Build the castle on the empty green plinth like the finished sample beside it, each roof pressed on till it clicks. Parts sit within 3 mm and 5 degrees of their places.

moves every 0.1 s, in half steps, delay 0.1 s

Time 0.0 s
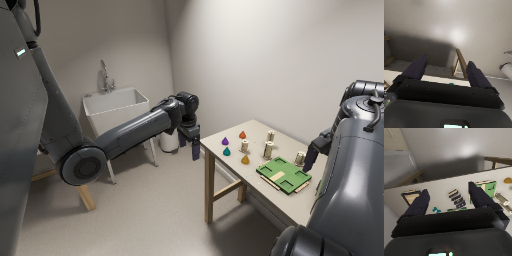C530 R583590330500600500447500585094e526550262 L494617398500600500447500585094e433567332

hold
B502501503
B506505510
B511510520
B516515530
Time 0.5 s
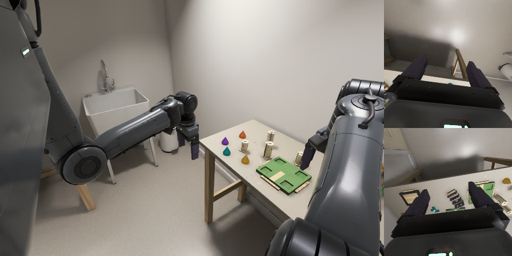C530 R582590337500600500445500583094e527550267 L491617402500600500445500583094e432567334

B522520539
B526525547
B530529555
B534532562
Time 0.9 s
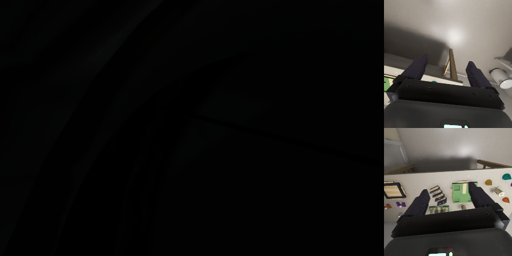C530 R575590370500600500433500575094e530550293 L475617422500600500433500575094e426567346

B537535567
B539537572
B540540576
B541541578
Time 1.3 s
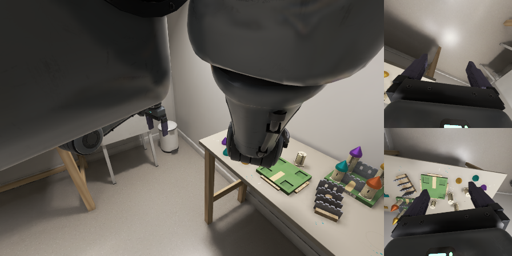C530 R555590418500600500419500558094e527550333 L446617446500600500419500558094e415567362

B537544578
B530547578
B527549577
B528547575
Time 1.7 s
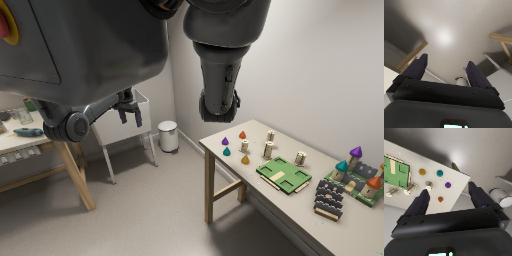C530 R516590462500600500407500537094e511549373 L404617464500600500407500537094e395567374

B530542571
B531537565
B530532558
B528527551
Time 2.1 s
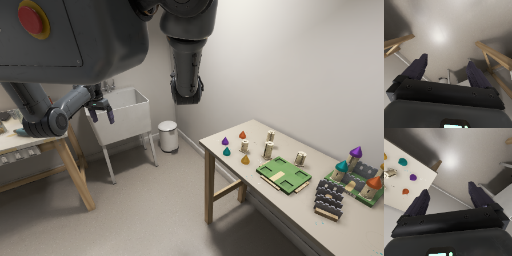C530 R481590489500600500402500519094e495549397 L371617470500600500402500520094e380567379

B524522544
B519517535
B514512525
B509508515
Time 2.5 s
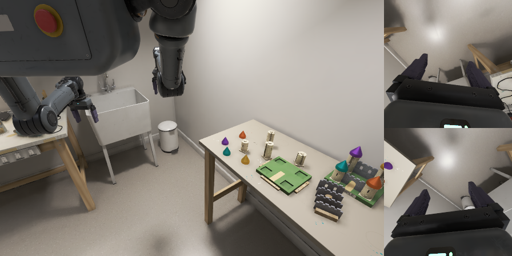C530 R456590505500600500400500507094e479549417 L349617473500600500400500507094e368567384

B504503506
hold
hold
hold
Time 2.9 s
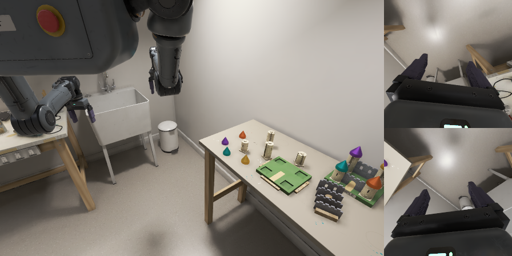C530 R453590507500600500400500505094e476550421 L346617473500600500400500505094e366567384

hold
hold
hold
R502500501
R506498508504498498500
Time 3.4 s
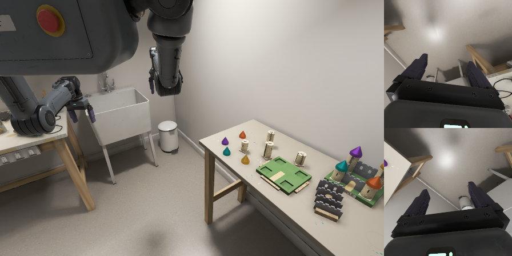C530 R453590507500600500400500505094e476550421 L346617473500600500400500505094e366567384

R515492520509494495500
R524486533515492489500
R533480545520488485500
R540476555527482483500
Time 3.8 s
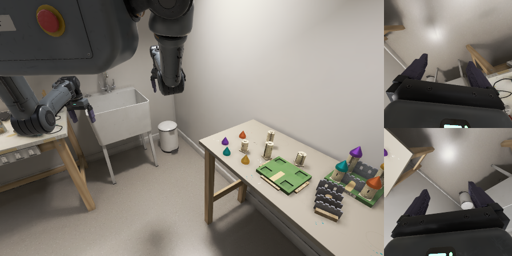C530 R458587514507599511400507499094e481549423 L346617473500600500400500505094e366567384

R546468564531478479500
R549462569533474476500
R551456574535468474500
R552456569534464471500e576476519
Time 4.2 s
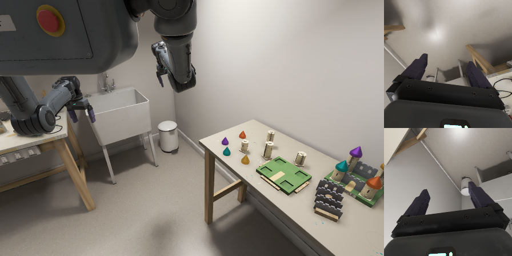C530 R468579529519591538405527483094e493546427 L346617473500600500400500505094e366567384

R550456565532460472500e584470518
R549460557527456471500e588466513
R549470544523452470500e592462509
R555486528516450469500e596456504
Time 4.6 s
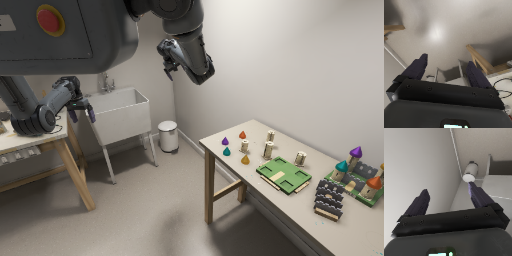C530 R479571542522575563424553463094e512538430 L346617473500600500400500505094e366567384

R562502510506450468500e596450497
R572516492496452471500e594444493
R587532471488454474500e594440484
R603546448478460476500e591438475
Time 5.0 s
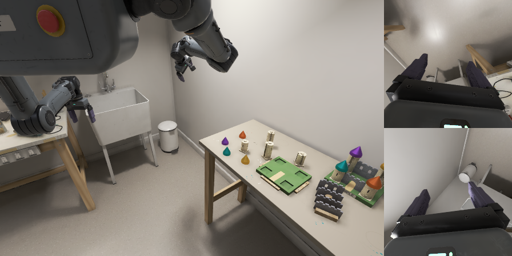C530 R495574540514572569456566439094e533526429 L346617473500600500400500505094e366567384

R618552427470466480500e587436468
R628550409465474486500e580436463
R637546392461482491500e576436456
R637536383461490494500e567438451
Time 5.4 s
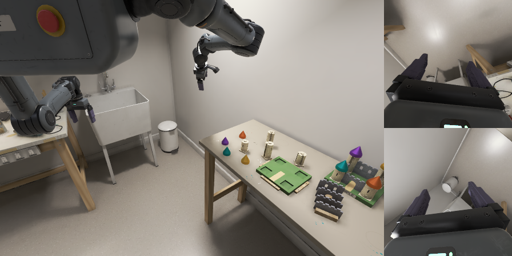C530 R520584524510583554477555420094e548515423 L346617473500600500400500505094e366567384

R633524374462496499500e560442446
R625512372463502503500e553446443
R611504374466508506500e545452443
R593496379471512507500e536456447
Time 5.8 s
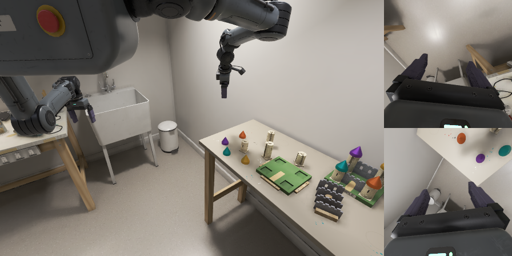C530 R551588493509596526477528407094e564500407 L346617473500600500400500505094e366567384

R578494388472514508500e529462449
R562490398477514509500e523468457
R549490410481514510500e519472459
R537492424485512508500
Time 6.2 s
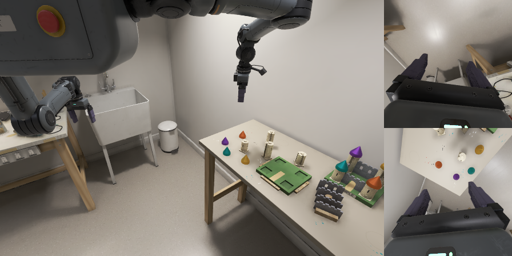C530 R565587472505599509467511406094e569494398 L346617473500600500400500505094e366568384

R526492438486510507500
R516494456491508505500
R511496475495504503500
R505498488
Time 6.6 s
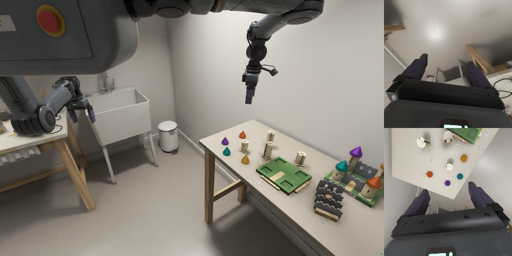C530 R570585459501600501460501408094e572491391 L346617473500600500400500505094e366567384

R500500497
hold
hold
R502500501
R502504501 L500504500
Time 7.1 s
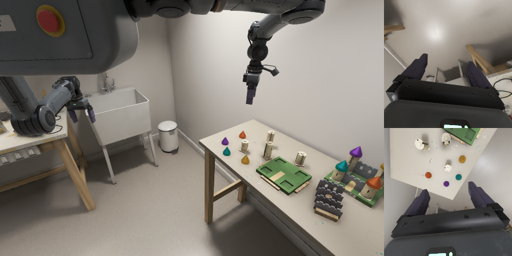C530 R570585458500600500460500408094e572490390 L346617473500600500400500505094e366567384

R500512500e500508503 L500512500e500512500
R498524499e500520500 L500522500e500524500
R500532500e500534500 L500534500e500536500
R500542500e500542500 L500542500e500540500
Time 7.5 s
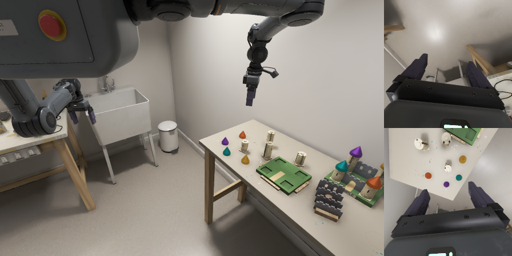C530 R570589459500600500461500408094e572495391 L346620473500600500400500505094e366572384

R500552500e500544503 L500552500e500542500
R500550500e500544503 L500550500e500540500
R500542500e499542502 L500542500e500540500
R500536500e500538500 L500536500e500540500
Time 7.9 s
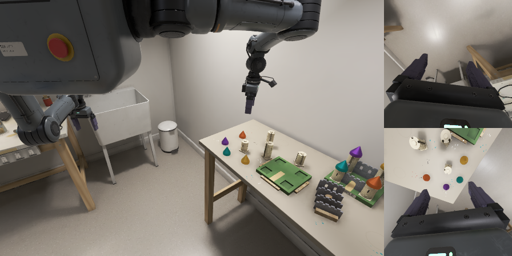C530 R570600458500600500460500408094e572504391 L346631473500600500400500505094e366581384

R500538500e500538500 L500538500e500540500
R500540500e500540500 L500540500e500540500
R500542500e500542500 L500542500e500540500
R500538500e500540500 L500538500e500540500
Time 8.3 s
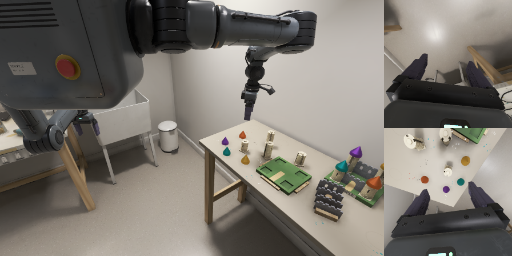C530 R570609458500600500460500408094e572513391 L346640473500600500400500505094e366590384

R500538500e500540500 L500538500e500540500
R500538500e500540500 L500540500e500540500
R500540500e500540500 L500540500e500540500
R500540500e499540502 L500540500e500540500
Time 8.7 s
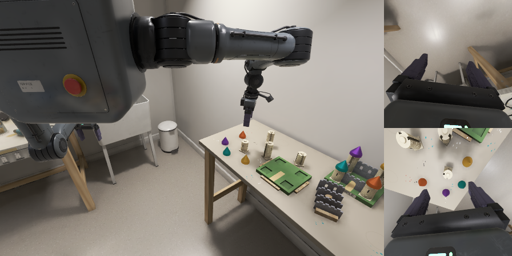C530 R570617458500600500460500408094e572520391 L346648473500600500400500505094e366597384

R500540500e499540502 L500540500e500540500
R499538502e500540500 L500538500e500540500
R500538500e500540500 L500538500e500540500
R500536500e500538500 L500536500e500540500
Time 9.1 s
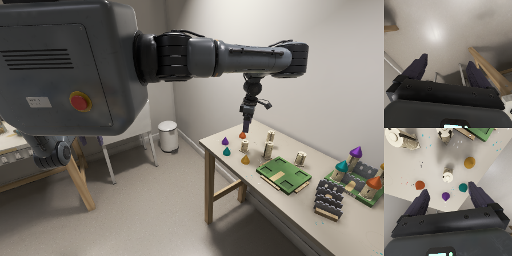C530 R570626459500600500460500408094e572531391 L346658473500600500400500505094e366608384

R500528500e501536498 L500528500e500540500
R500518500e501526498 L500516500e502528501
hold
hold
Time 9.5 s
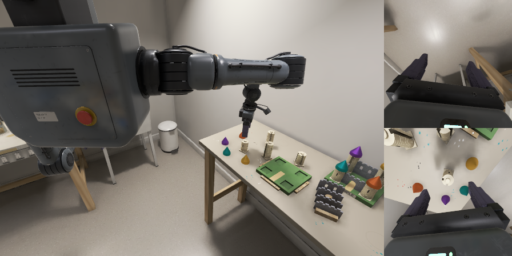C530 R570632459500600500461500408094e572536390 L346663473500600500400500505094e366614384

hold
R500502500
hold
R504498498500502500468
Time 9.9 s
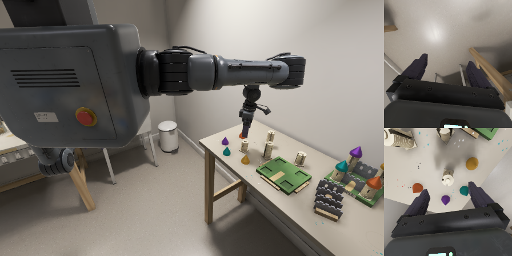C530 R570632459500600500460500408094e572536391 L346663473500600500400500505094e366614384

R515490492
R531486482500502500500
R551494470500504500500
R567504460500506500500
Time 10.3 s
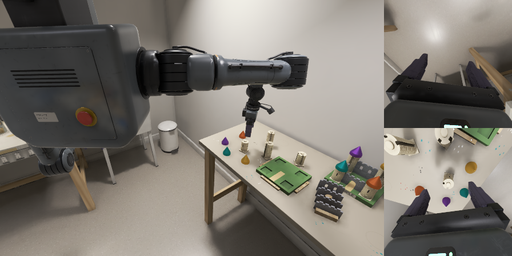C530 R577630455500600500458500409086e573535387 L346663473500600500400500505094e366614384

R575510453500506500500
R575512453500506500500
R567514460
R554516470500504500500
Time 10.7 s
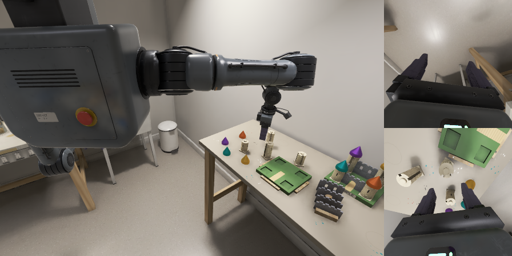C530 R593632445500600500455500411062e574534381 L346663473500600500400500505094e366614384

R534520481
R516520490500502500500
R504512498
hold
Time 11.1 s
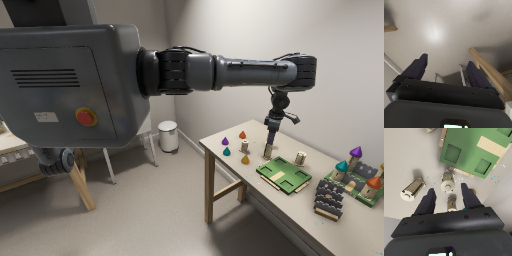C530 R598636442500600500453500412062e574535381 L346663473500600500400500505094e366614384

R500500500
hold
R498504499
R498518499
R497532500
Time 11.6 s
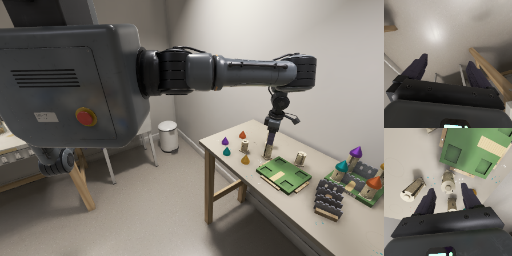C530 R598637442500600500453500412062e574535381 L346663473500600500400500505094e366614384

R499542502
R500544500
R500536500
R500524500
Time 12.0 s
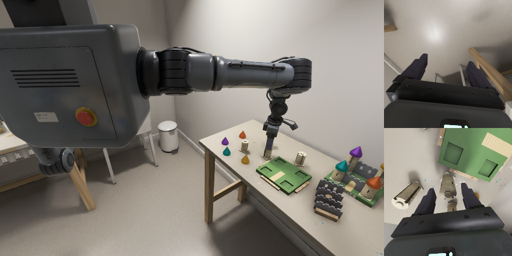C530 R598646442500600500453500412062e573539384 L346663473500600500400500505094e366614384

hold
R500502500
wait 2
R500500500500500500460
R500500500500500500460
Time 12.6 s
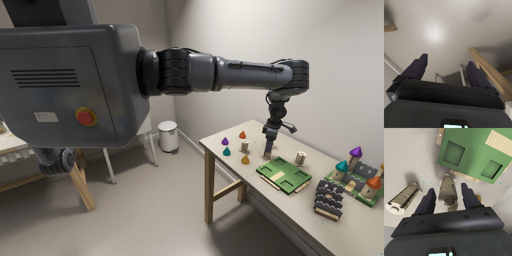C530 R598648442500600500453500412062e573539385 L346663473500600500400500505094e366614384

R500500500500500500460
hold
R500500500500500500460
R500500500500500500460
R500500500500500500490
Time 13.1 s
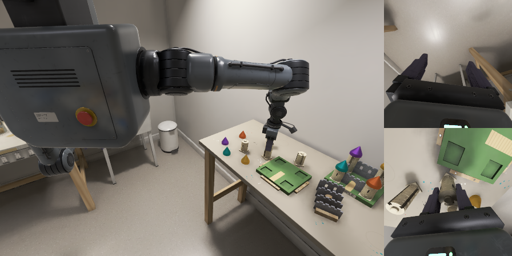C530 R598648442500600500453500412038e573539385 L346663473500600500400500505094e366614384

R500500500500500500490
R501494498500498500490
R503474497
R506454492500496500500
R517448480500492500500
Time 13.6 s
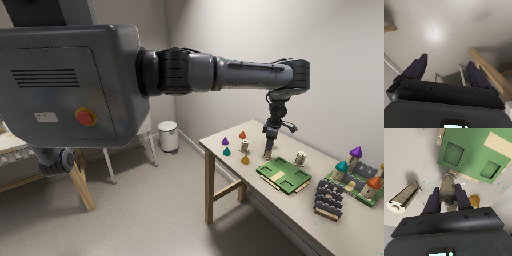C530 R598644442500600500454500411037e573537382 L346663473500600500400500505094e366614384

R528458461500490500500
R542478441500490500500
R552496429500488500500
R557504420500486500500
